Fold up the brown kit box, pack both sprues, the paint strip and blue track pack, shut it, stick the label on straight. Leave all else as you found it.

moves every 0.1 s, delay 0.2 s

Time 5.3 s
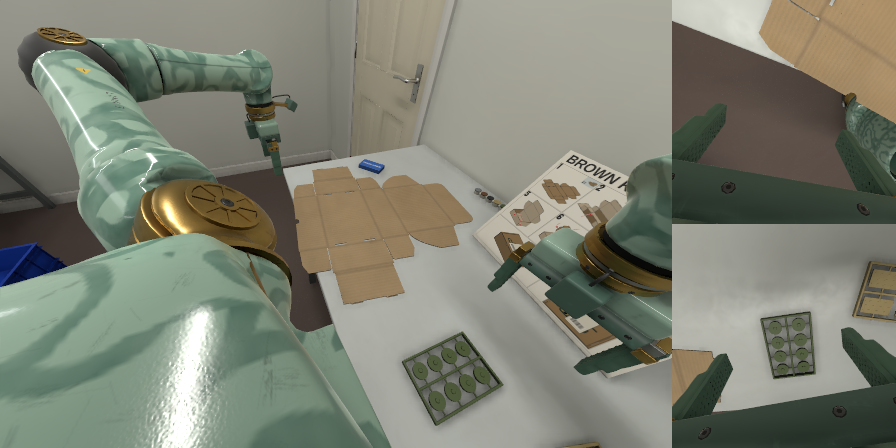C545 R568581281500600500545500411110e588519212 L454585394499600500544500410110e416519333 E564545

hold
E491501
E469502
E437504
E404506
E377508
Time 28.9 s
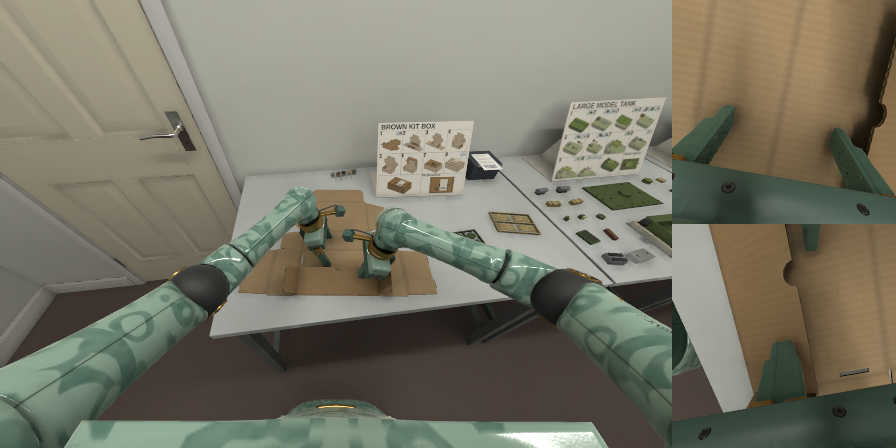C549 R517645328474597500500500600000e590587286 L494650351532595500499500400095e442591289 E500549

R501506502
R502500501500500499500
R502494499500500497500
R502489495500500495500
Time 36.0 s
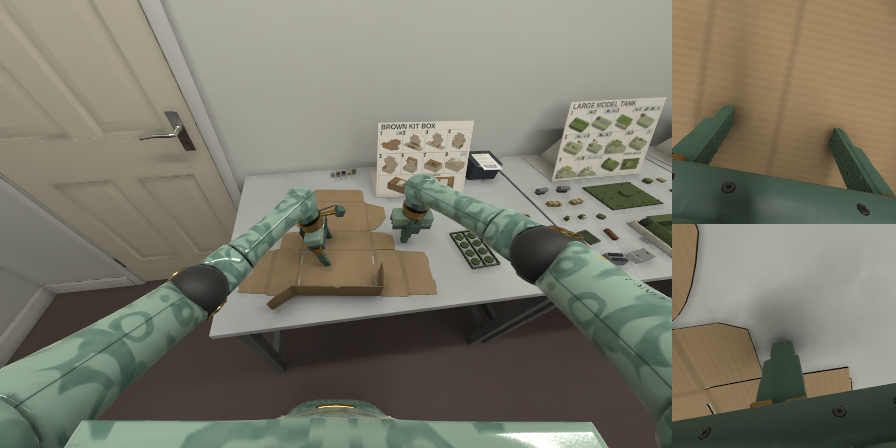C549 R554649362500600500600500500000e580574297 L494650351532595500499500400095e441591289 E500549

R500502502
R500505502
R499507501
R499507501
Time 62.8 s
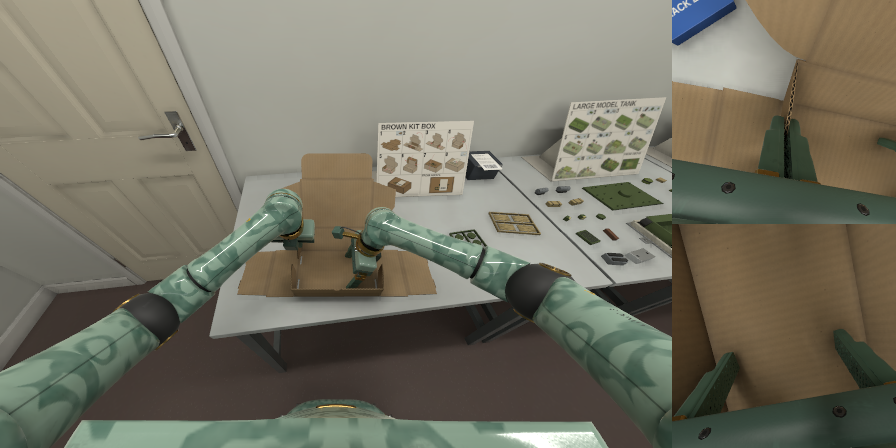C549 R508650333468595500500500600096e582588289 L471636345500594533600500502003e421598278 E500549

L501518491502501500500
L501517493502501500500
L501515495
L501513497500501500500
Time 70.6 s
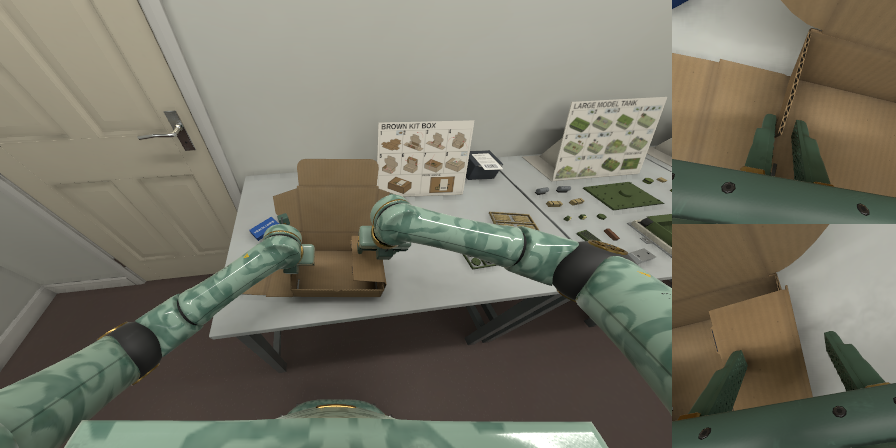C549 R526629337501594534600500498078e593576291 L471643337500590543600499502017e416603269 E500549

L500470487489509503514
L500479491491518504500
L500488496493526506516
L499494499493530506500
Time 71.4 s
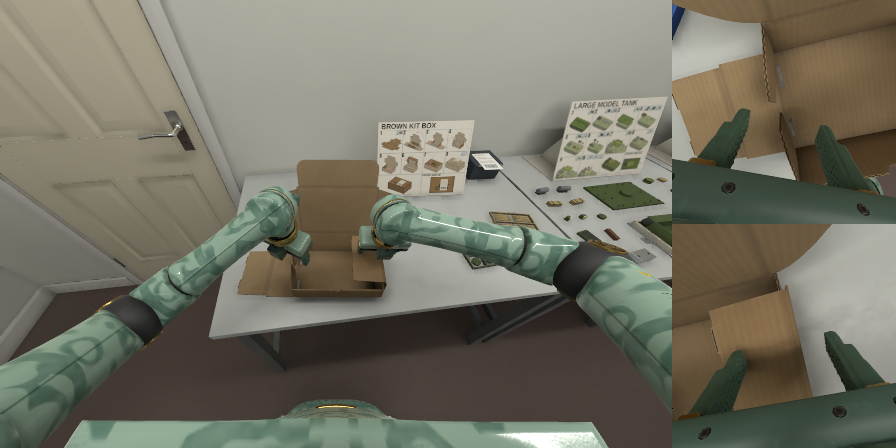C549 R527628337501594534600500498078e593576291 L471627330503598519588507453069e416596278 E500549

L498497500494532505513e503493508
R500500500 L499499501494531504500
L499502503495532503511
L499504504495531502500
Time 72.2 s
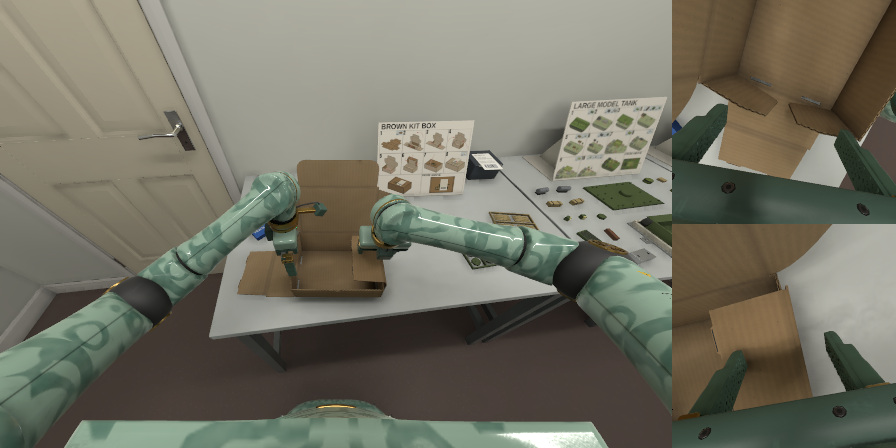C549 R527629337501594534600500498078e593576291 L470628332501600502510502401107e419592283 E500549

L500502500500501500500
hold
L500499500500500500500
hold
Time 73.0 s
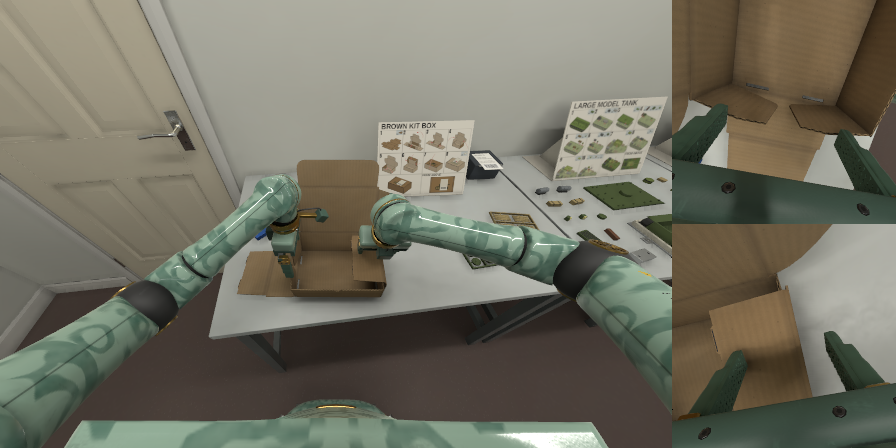C549 R527628337501594534600500499078e593576291 L470630332500600500501500400107e421594283 E500549

R500500500 L500500500500500500503
hold
hold
hold
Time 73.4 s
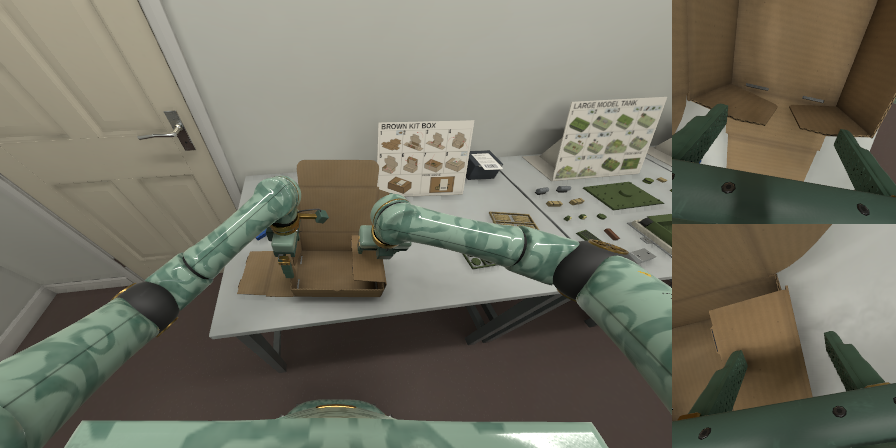C549 R527628337501594534600500498078e593576291 L470631332500600500501500400110e421594282 E500549

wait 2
L500501499
L500503498500500500492
L500504498
L500504498499500500480
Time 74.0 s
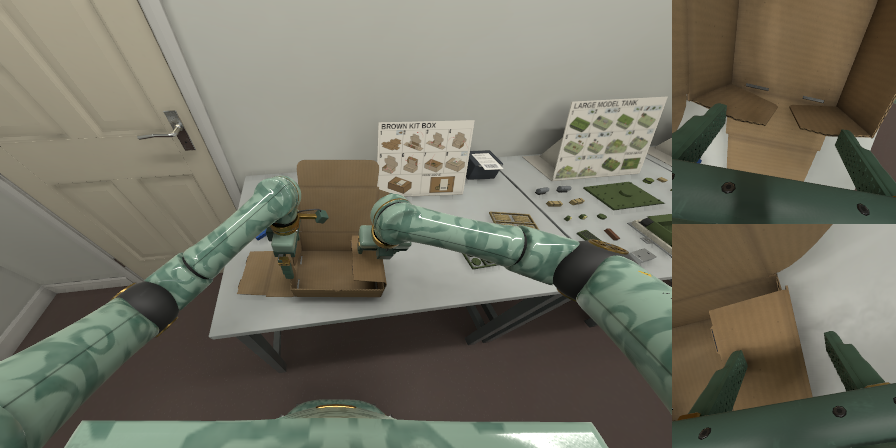C549 R526628337501594534600500499078e593576291 L470631332500600501501501400110e421594282 E500549

L500504499
R499501500500500500497 L500504499500500500486
R494504504501499500500 L500505499
R490507507502498500500 L499505499499501500488
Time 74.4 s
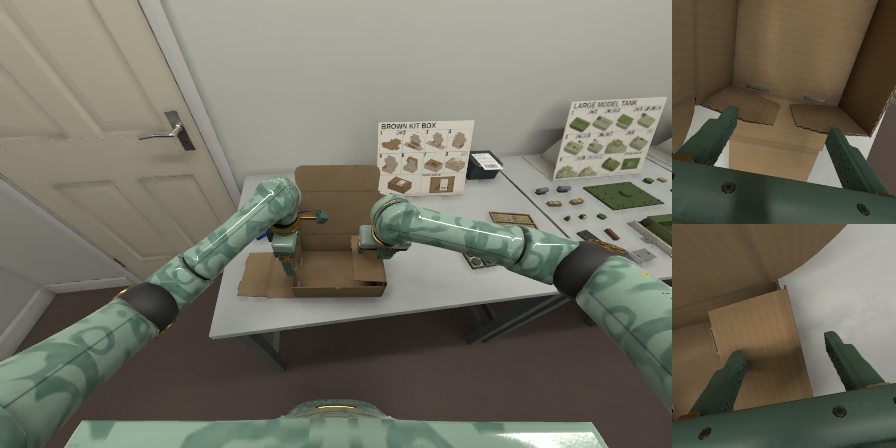C549 R526628337501594534600500498078e593576291 L470632332500600500501500400075e421594282 E500549

R493510506503499500500 L499506499
R497511502505500500491 L500505499500500501493
R500513500506500500500
R501514500506500500490 L500505499499500500500
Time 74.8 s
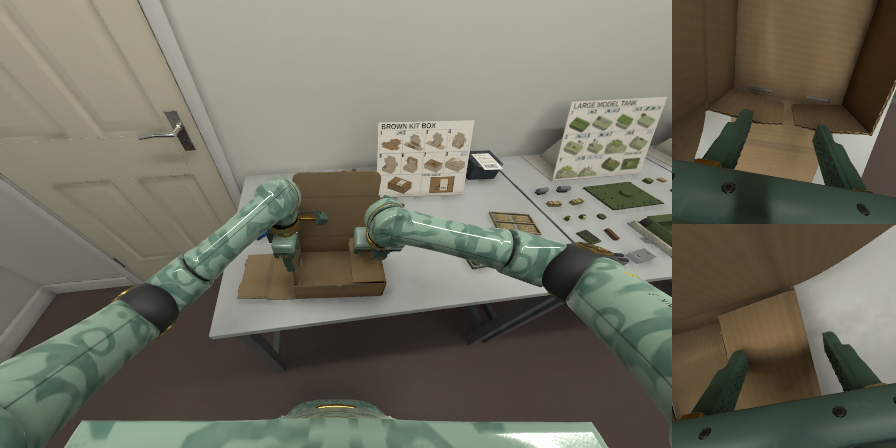C549 R524632339500593537600500500066e591577291 L470633332500600500500500400054e421595282 E500549

R501515500
R501517499501500500490
R502517500
R503518499500499500490
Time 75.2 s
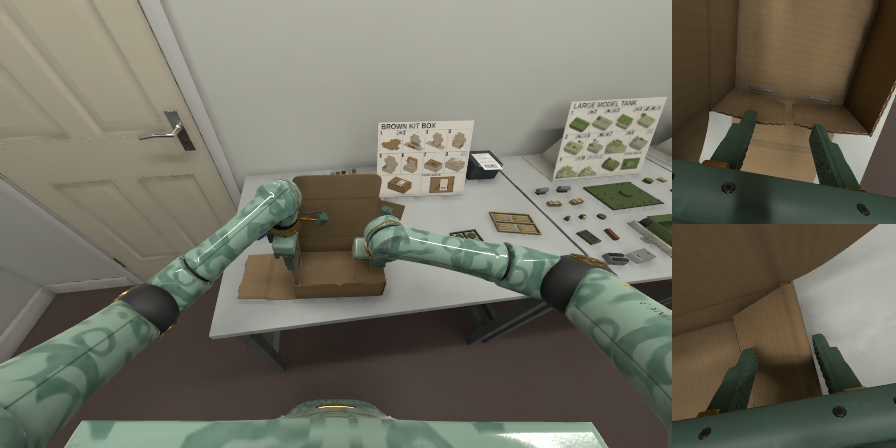C549 R524638339500590544600500500048e591582289 L470633332500600501500501400054e421595282 E500549

R504515500
R504513500500500500493
R505506500
R506502500500501499469
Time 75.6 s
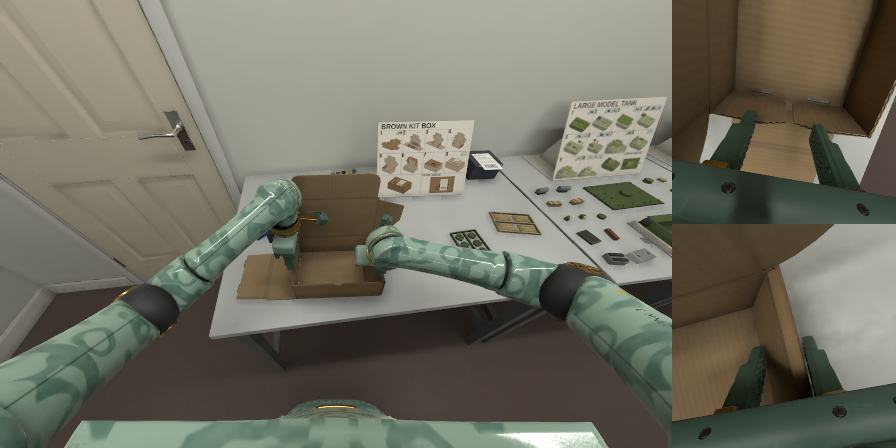C549 R525644339500590544600500501032e591584286 L470633332500600501500501400054e421595282 E500549

R508500501
R509499501
R498500500500500500500 L500500501500500500500
hold
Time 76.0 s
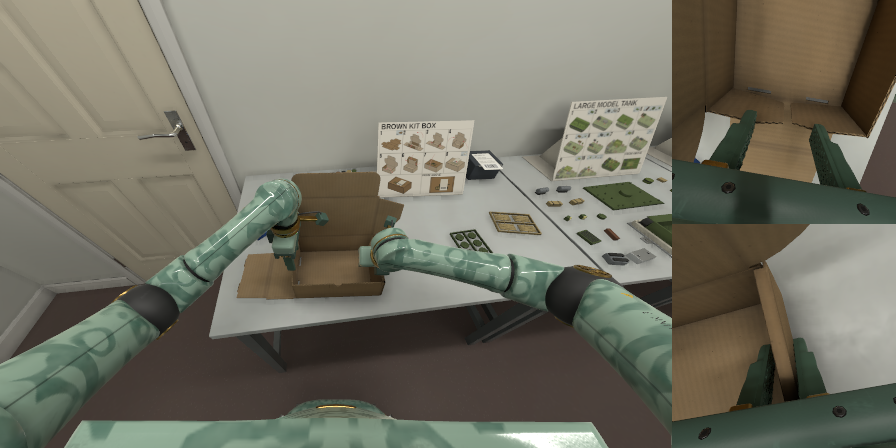C549 R527645339499590544600501500017e593584285 L470633332500600501500501400054e421595282 E500549

hold
hold
hold
hold
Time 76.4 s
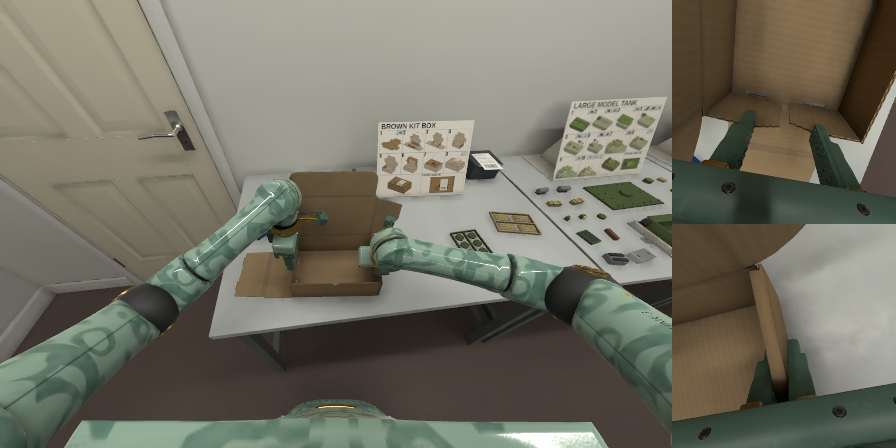C549 R527645339499590544600501501009e593584285 L470633332500600501500501400055e421595282 E500549

hold
R499503500500501501505
R499506500
R499510500
R499513500
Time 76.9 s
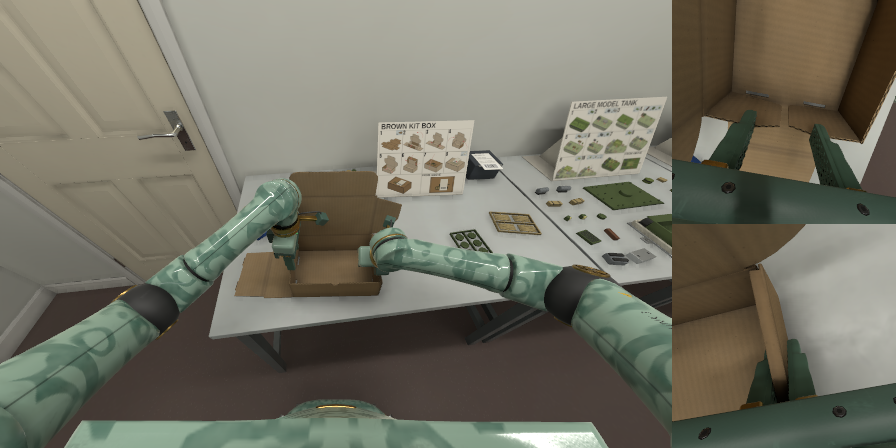C549 R527645339499590544600501501009e593584285 L470633332500600501500501400054e421595282 E500549

R499515500499501500505
R499515500
R500513500
R501512500
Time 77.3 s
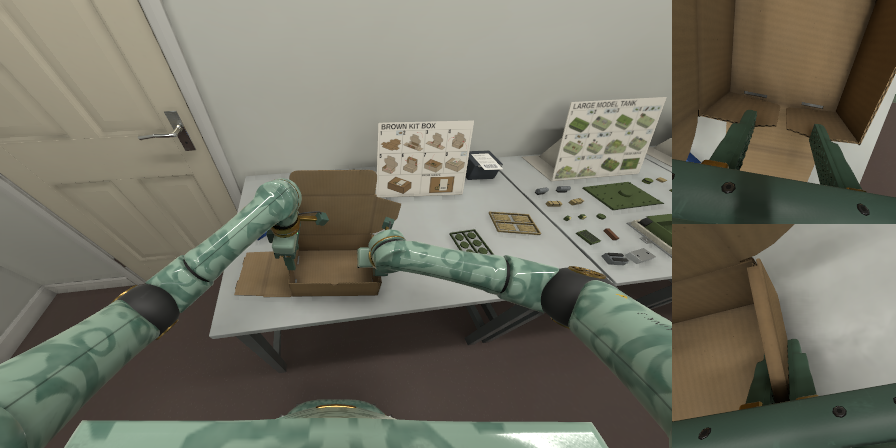C549 R526647339499590544600501501010e592585285 L470633332500600501500501400054e421595282 E500549

R501513500
R501514500
R501514500
hold
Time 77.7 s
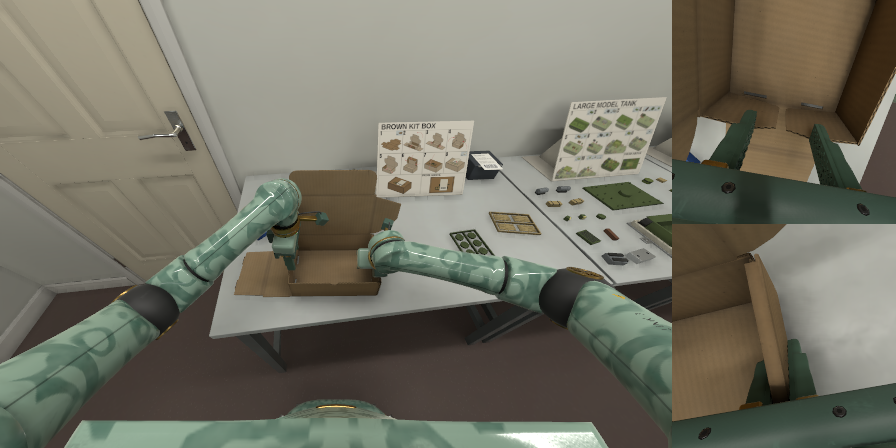C549 R526648339499590544600501501010e592586285 L470633332500600501500501400054e421595282 E500549

R501514500
hold
hold
hold
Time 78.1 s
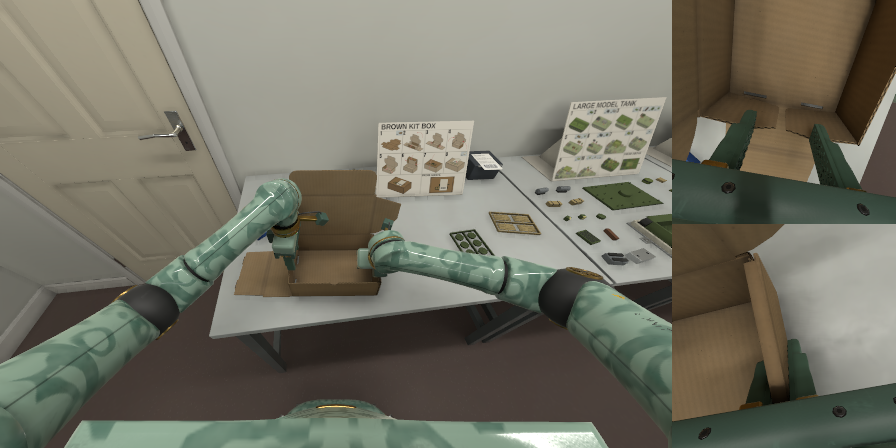C549 R526648339499590543600501501010e591586285 L470633332500600501500501400054e421595282 E500549

hold
R501509499 L498493501500498499497
R502505498 L495486501500494499488
R502504498 L487485500501486497500
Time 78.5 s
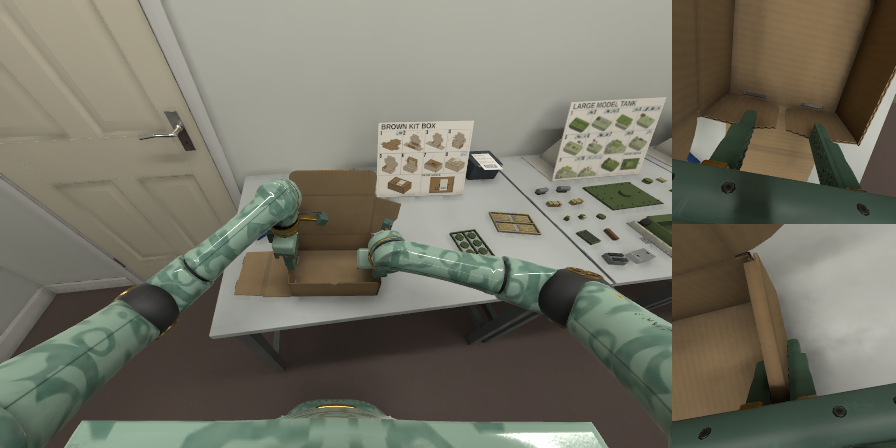C549 R526648339499590543600501501009e591586285 L470632332500600501500501400054e421595282 E500549

L479488497502478494489
R501504498501500500500 L474491496502473493500e472501485
L472492497502470493489e473502482
L472493497502470493500e473501481
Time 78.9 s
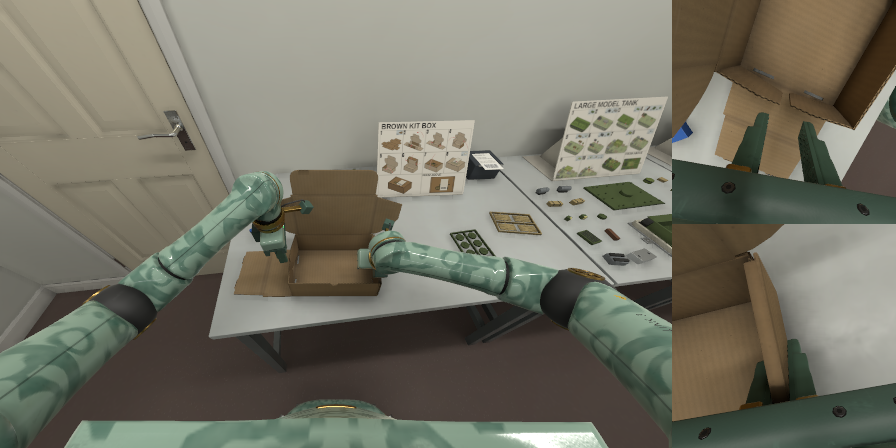C549 R526648338499590543600501500009e592586285 L463626331506600504526503403031e413593281 E500549

L471494497502471493492e474500480
L470499500502471492500e477502477
L469504503501471491497e481505474
L468511506501472490500e486508472
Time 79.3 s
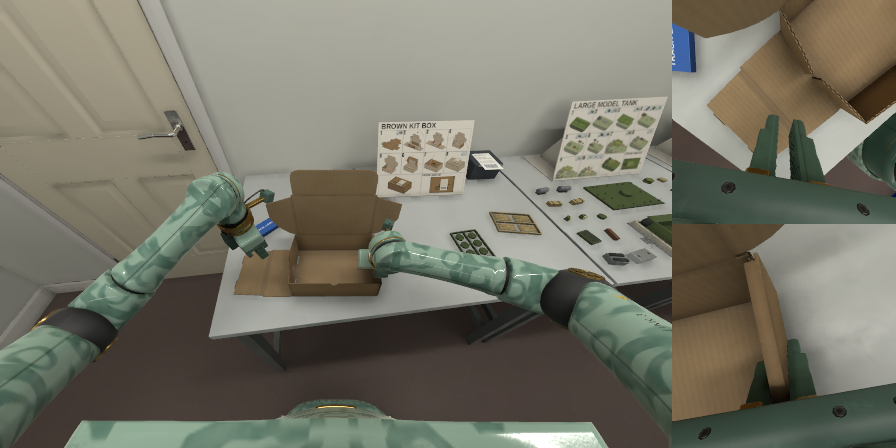C549 R526648338499590543600501500009e592586284 L450623330513598512566500425012e402593272 E500549

L468516508501472489500e489510471
L467518509501472488500e492510471
L466519509502472488491e495510473
R501503499501500503500 L468519508502474489500e498509475
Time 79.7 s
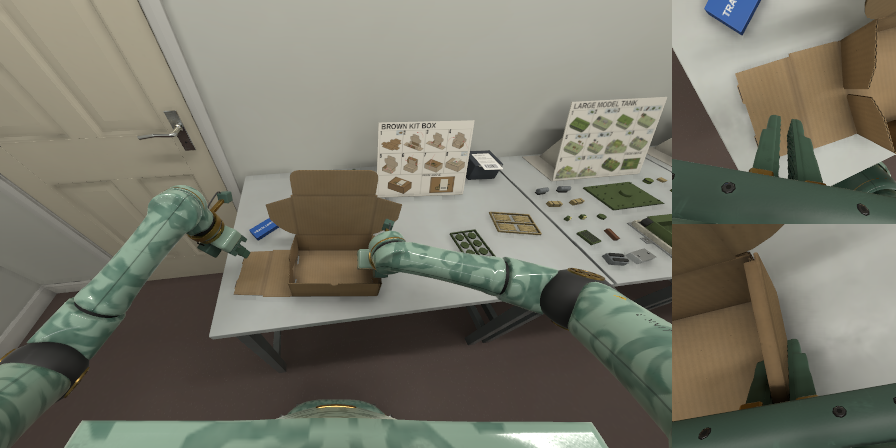C549 R526648338499590543600501500009e592586284 L436629333522595521591488460009e395596260 E500549

R501503499501500505500 L473520507501478490500e501509480
R501503499501500506500 L484524505500486491500
R501503499501500506500 L495527502500494493500
R501503499501500505500 L501525501501498495500
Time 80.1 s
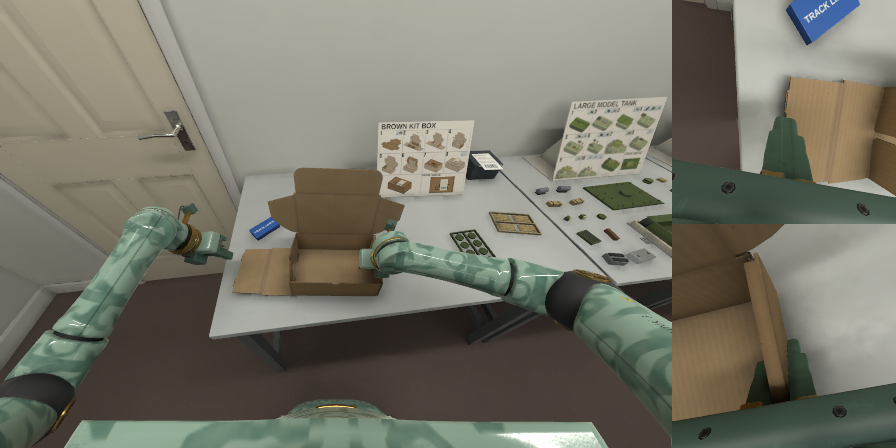C549 R527648338494590543600506501009e593586284 L422637336528591532596472494000e394600250 E500549

R501503499501500505500 L503521500501500496500
L503512499
R501503500 L501503500
L500500500500500500500
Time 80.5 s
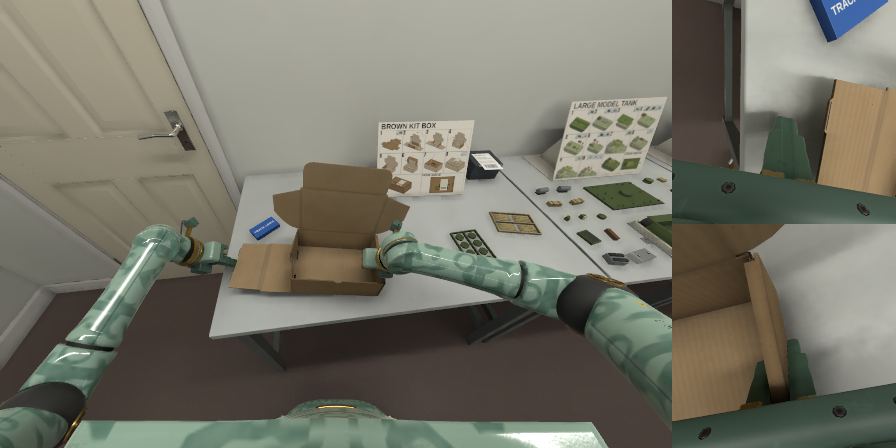C549 R527648338488589543599513501009e597585282 L423648336535588533593465496000e397603247 E500549

hold
L502499500
L512493500499501502500
L521485500499502504500
L519475500
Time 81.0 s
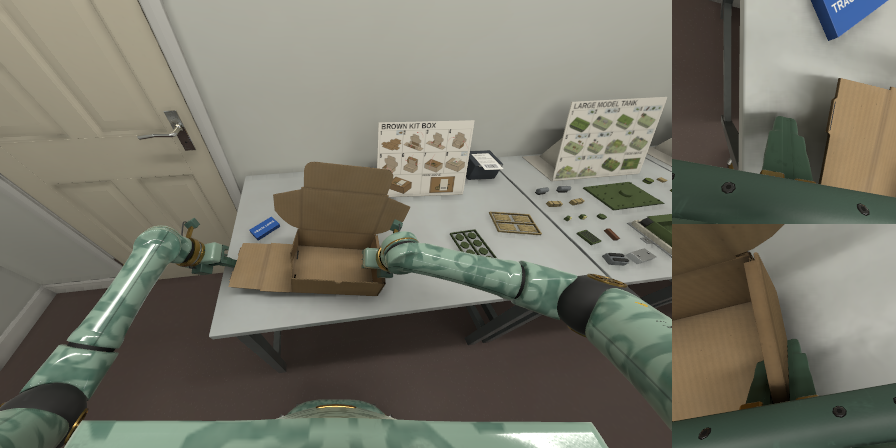C549 R527648338488589543599513501009e597585282 L424647336534588532594465496000e398604247 E500549

L513468500e497495508
R500503500501500499500 L515466500e497495510
R500503500501500499500 L519468500e498494513
R499503500501500497500 L522473500500500500500e501495513
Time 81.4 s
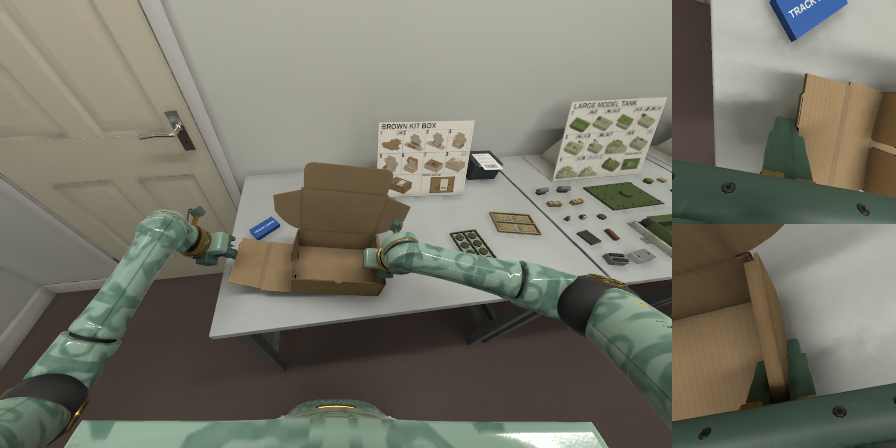C549 R527648338488590543599513501009e597585282 L431636336532589532595468495000e397602250 E500549

R499503500501500495500 L525478500500499501500
R499503500501500495500 L528483500500499502500
R499503500501500495500 L531485501500499503500
R499503500502500496500 L534486501501499505500
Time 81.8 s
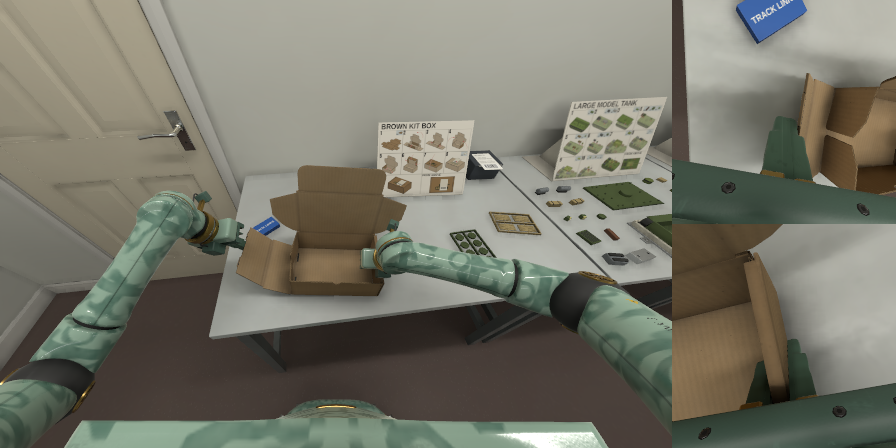C549 R527648338494590543600506501009e595586283 L440625337530590532595469496000e397600256 E500549

L537486501501499507500e522500524
R500504500502500500500 L538488500500498510500e527498528
L539491500500498512510e531496531
L536495501500498513500e533495528
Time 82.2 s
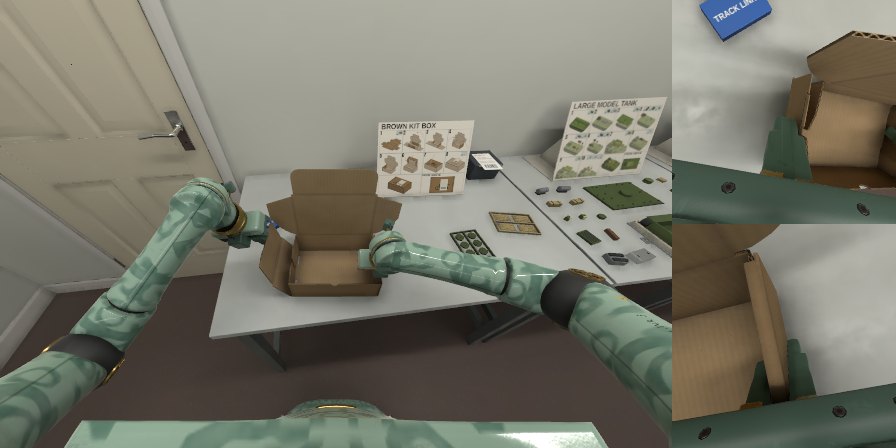C549 R527648338499590543600501500009e592586284 L455619337521592534598478498000e404600265 E500549

L531500501500498513526
L521505500501499510500
L512510500500499505526
L505515500
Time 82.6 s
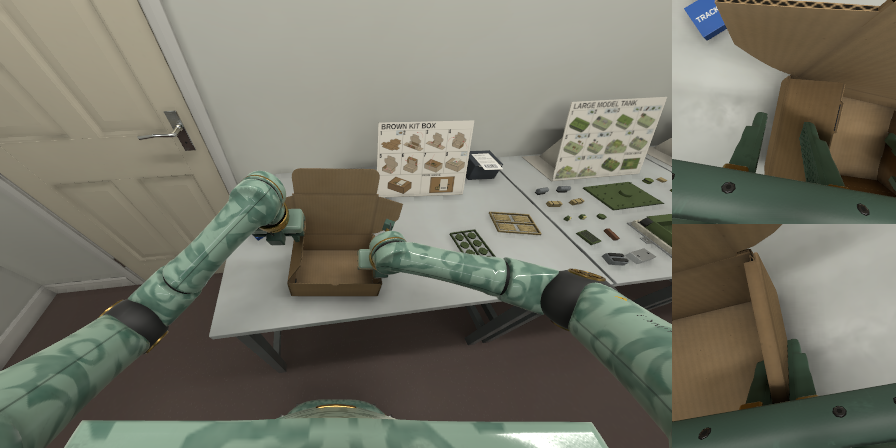C549 R527648338498590543600502501009e592586284 L470618337502594534600497501034e417598277 E500549

L503519500500500500518
L501522499
L499522499
L497515500
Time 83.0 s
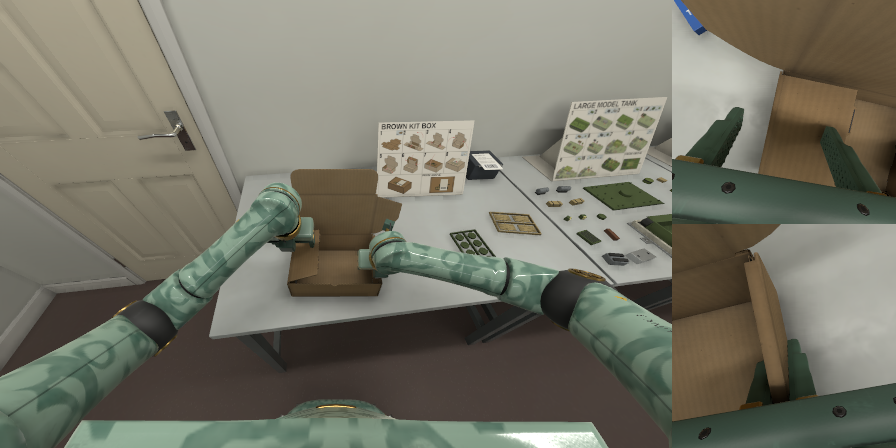C549 R527648338499590543600501501009e592586284 L472624337499594534600500503078e421599277 E500549

L498506500
hold
hold
hold
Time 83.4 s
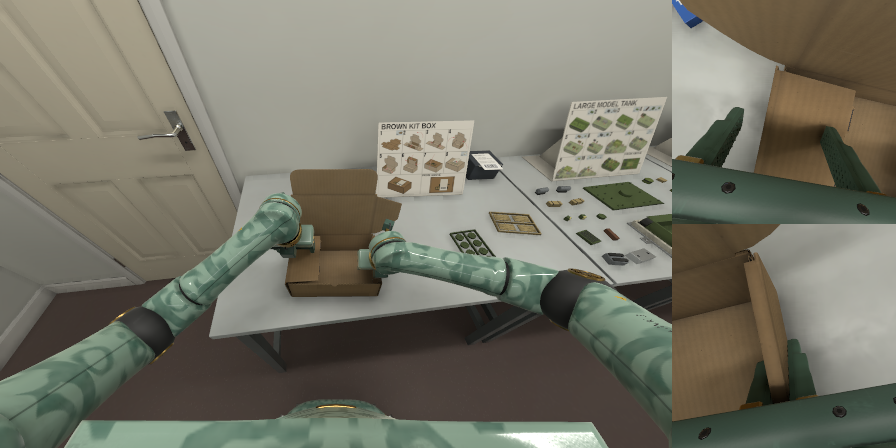C549 R527648338499590543600501501009e592586284 L472629337499594534600500503078e420601275 E500549

L505504503501501500497
L510508505502501500500
L507510505503500501500
L502511502504500501491
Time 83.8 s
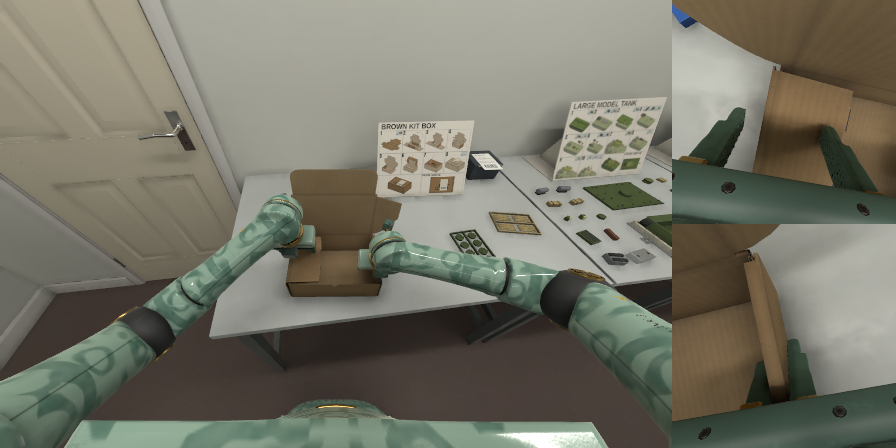C549 R527648338499590543600501501009e592586284 L473631338500594535600500502075e421601275 E500549

L500513500506500500500
L499515500506500500490
L499516500504500500500
L498517500502500500490
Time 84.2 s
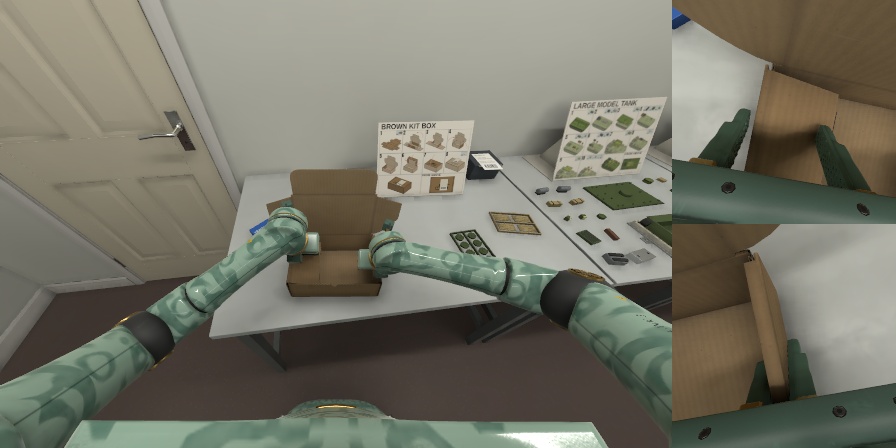C549 R527648338499590543600501501009e592586284 L474635339499591540600500502066e421602273 E500549

L497518500
L497519499499500500490
L495516500
L496514499499500500490
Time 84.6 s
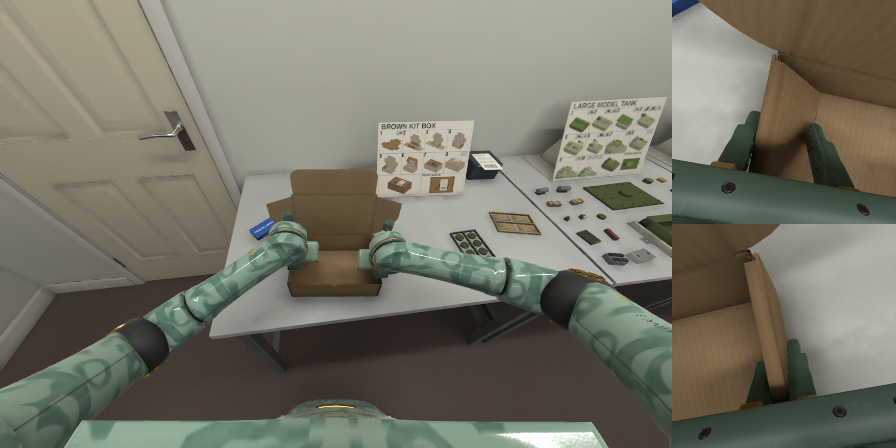C549 R527648338499590543600501500009e592586284 L473642339499590544600500502039e419603270 E500549

L495508500500500500493
L495506499500500500490
L492502500500500501469
L490500500
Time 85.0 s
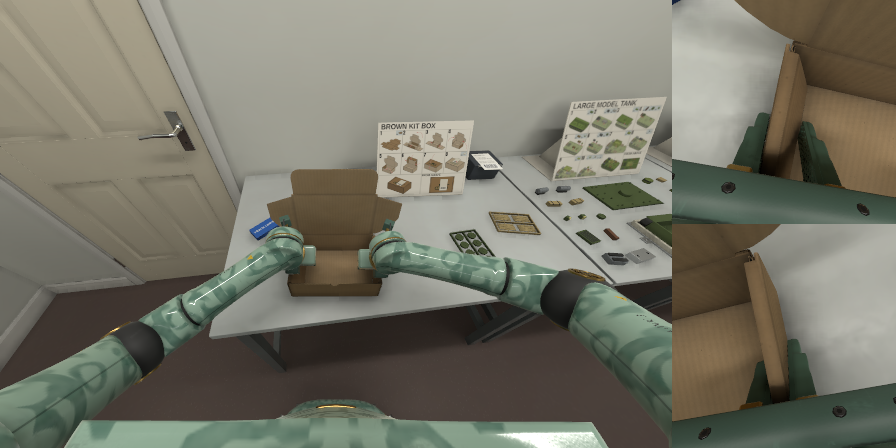C549 R527648338499590543600501500009e592586284 L472646339500590544600499502030e417604269 E500549

L493500500
L497500500
hold
hold
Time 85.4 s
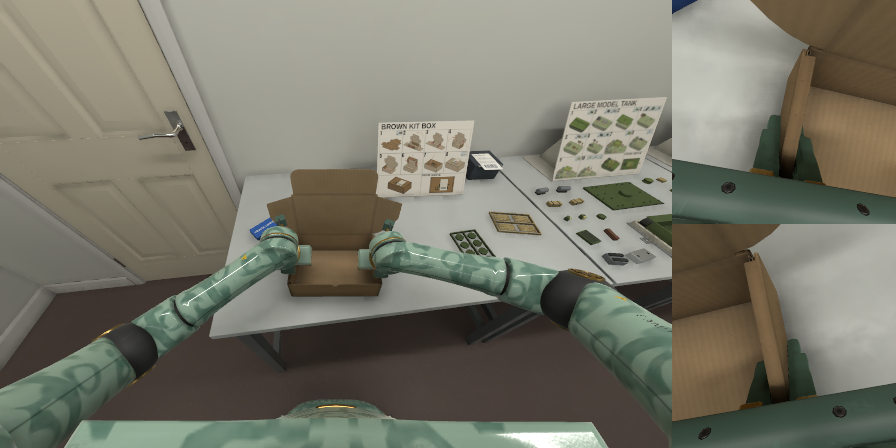C549 R527648338499590543600501500009e592586284 L469645339500590544600499502009e415603268 E500549

hold
hold
L499500500
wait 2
L499502500499500501505
L499506500
L499509500
L499513500
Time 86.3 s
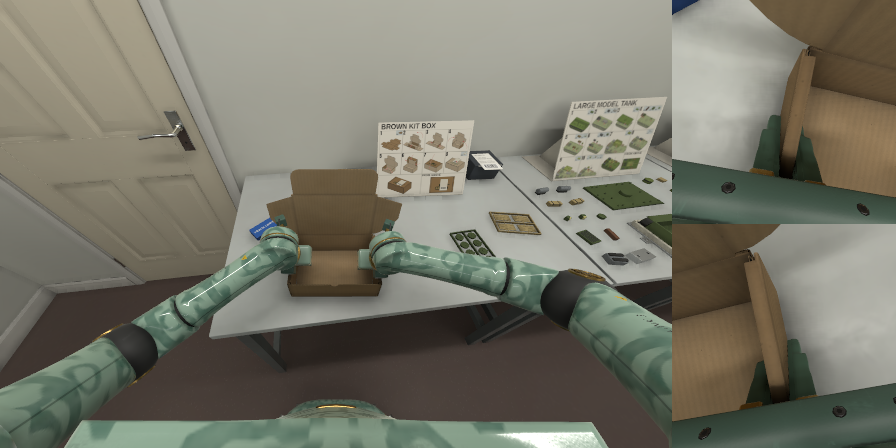C549 R527648338499590543600501501009e592586284 L469645338500590544600499502009e415603268 E500549

L499516500499500501505
L499516500
L499514500
L499514500
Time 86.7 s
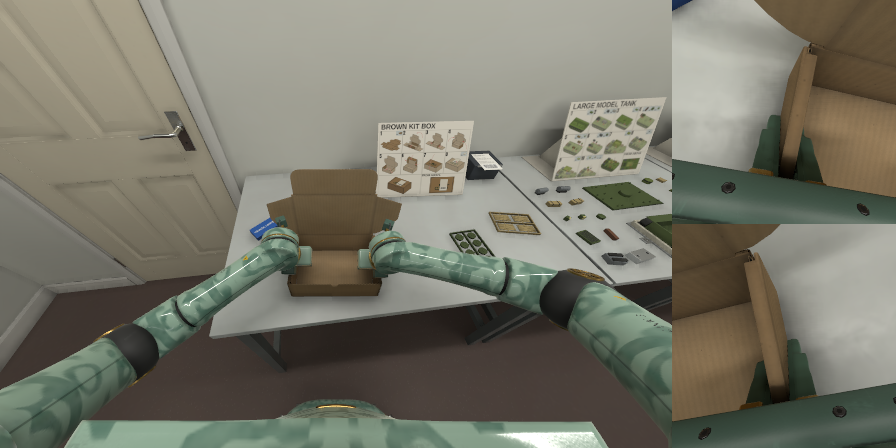C549 R527648339499590543600501501009e592586285 L469647339500590544600499502009e415604268 E500549

L499515500
L499515500
L499515500
hold
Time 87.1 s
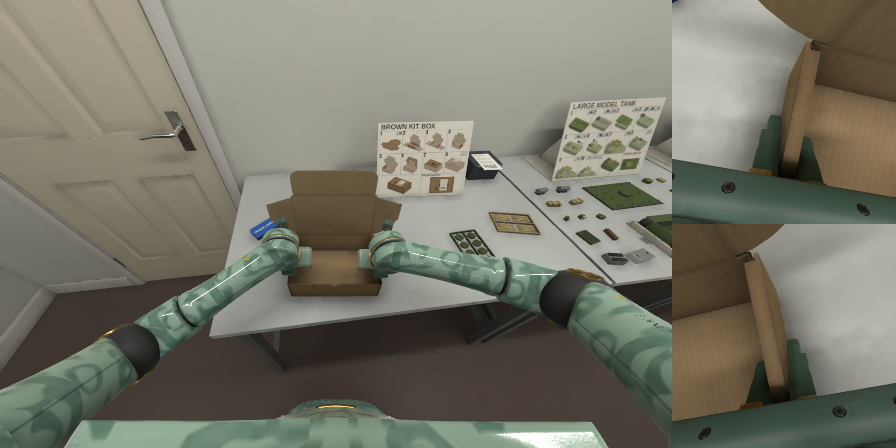C549 R527648339499590543600501500009e592586285 L469648339500590543600499502009e416604269 E500549

L499515500
hold
hold
R501506499501500501511 L499512499501500501511
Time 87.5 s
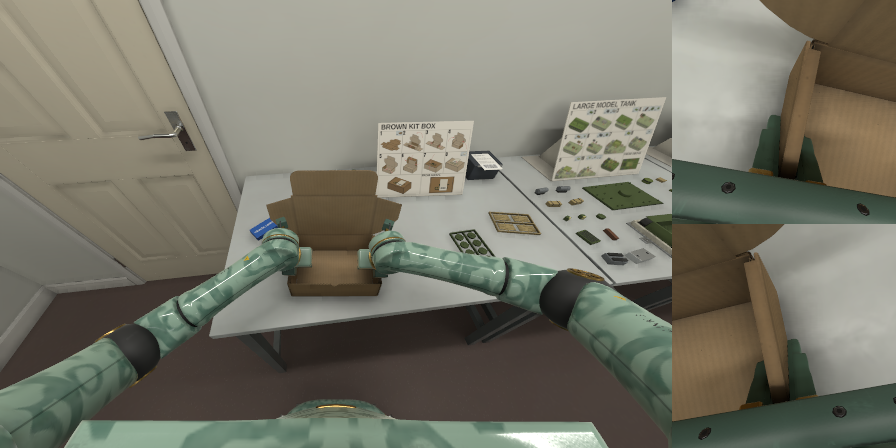C549 R527648339499590543600501500009e592586285 L469648339500590543600499502009e416604269 E500549

R502508499501500500519 L499510499501500501519
R502510499 L499511498
R502512499 L500513499
R502512499
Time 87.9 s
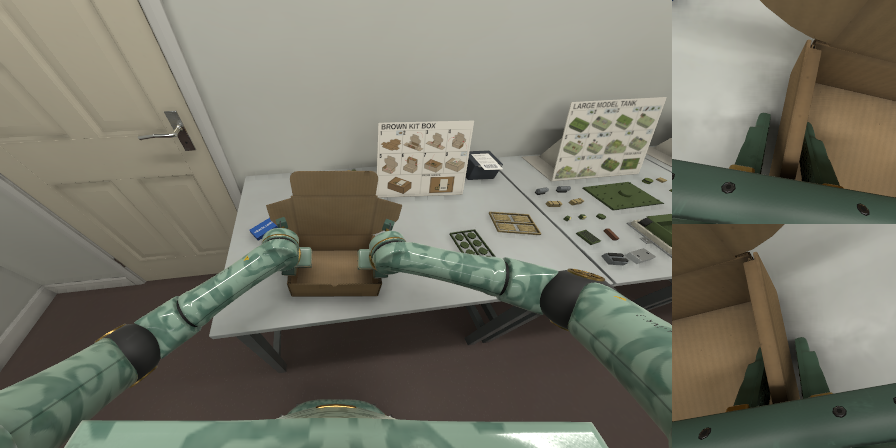C549 R527648338499590543600501500028e592586285 L469648338499591542600500502028e416604268 E500549

L499513500503500500500
R502512500 L499513500
hold
hold
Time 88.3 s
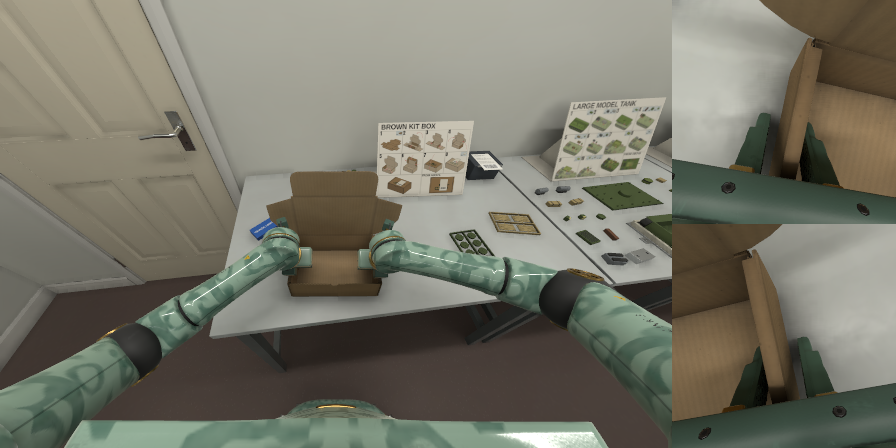C549 R527648338499591541600501500028e592586285 L469649338500591541600499502028e416604269 E500549

R502495496502500500500 L499496495502500501500
R502478492500500500500 L500480489500500501500
R501461492500500500500e510484506 L501462488501500500500
R501455489498499499504e509479509 L501456485499501500503
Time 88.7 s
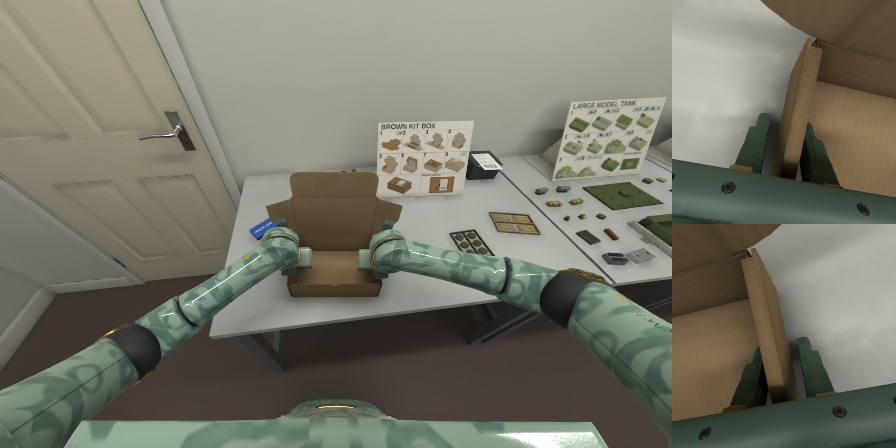C549 R527648336499592540600501500028e592586284 L469648336499592539600500502028e416604268 E500549

R504458491497497499500e510478508 L496458485497501500500
R510465495496493498513e513479505 L489463484495502501505
R524479502494485496500 L474474481493504501500
R537492508494477495514 L460484477493506501505
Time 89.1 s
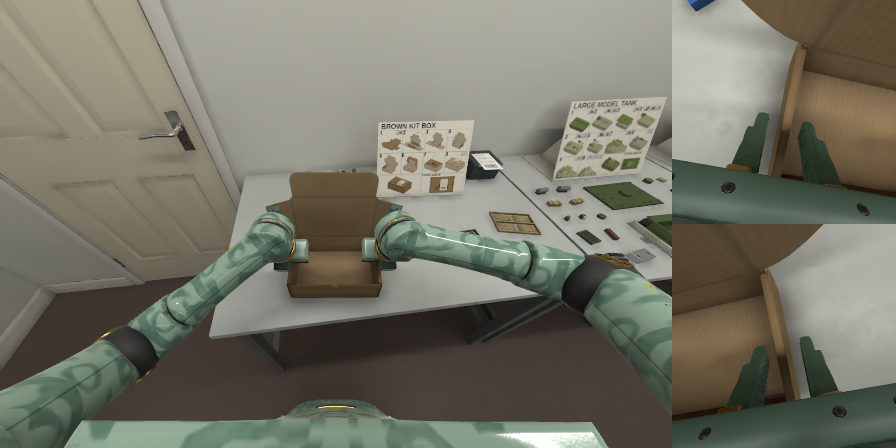C549 R528630333498593537600501503032e597578287 L468631330500593537600500501031e415604268 E500549

R544501512494472495500 L451490475492507502500
R546504514493470495513 L448493474491507502505
R547505514493470495500 L448493475491507501500
R549504514494470494514 L446493474491508501505e456476472
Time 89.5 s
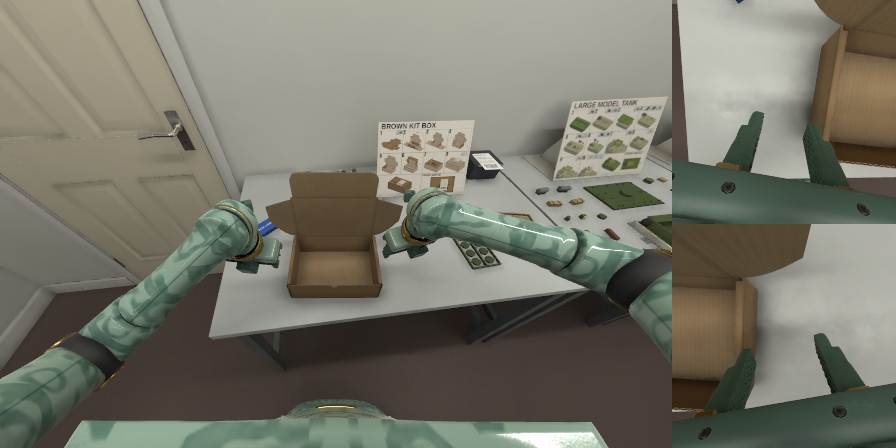C549 R542626335495596528594495534059e608571283 L453623321501596528600502492041e402599264 E500549

R549505513494470494500 L447492474492508501500e460475469
R549505514494470494514 L447492473492507502506e463472467
R548505514494470494500 L447492474491507502500e467469466
R548504514494470494510 L447492474491508501503e471468465
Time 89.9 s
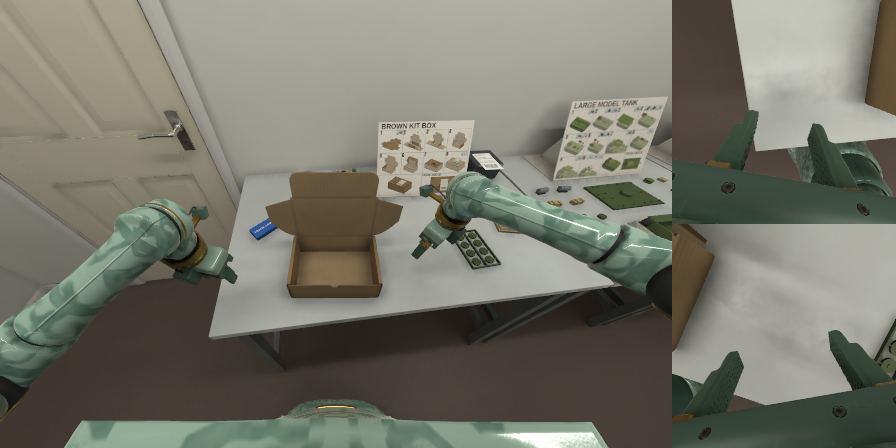C549 R563628342493599515569494572086e614567279 L430619309502599516598502480051e382589251 E500549

R542504512494474495500 L453493477493507501500e478472469
R535503509496479495500 L462495481494506501500e485478476
R521502505498487497500 L478496489
L493498496
